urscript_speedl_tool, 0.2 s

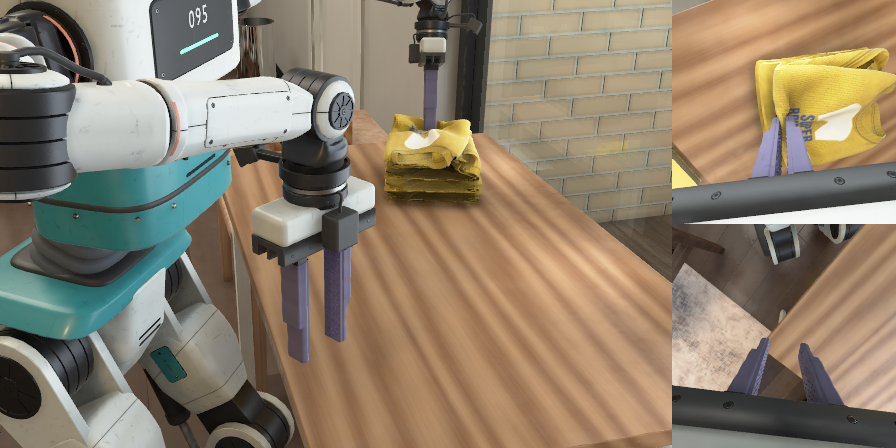R -22 495 764, 0 100 0, 70 0 72, 43. L 186 548 1629, -2 95 -32, -5 -32 -95, 7. Base. Camera 638, 0 43 90, 100 0 0

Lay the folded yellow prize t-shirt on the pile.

speedl(in_tool([0.000, 0.000, 0.000, 0.00, 0.00, 0.00]), a=5) # right
rq_move(169) # right
speedl(in_tool([-0.001, -0.024, -0.014, 0.41, -0.02, -0.01]), a=5) # left
rq_move(161) # left
set_base([0.000, 0.000, 0.00])
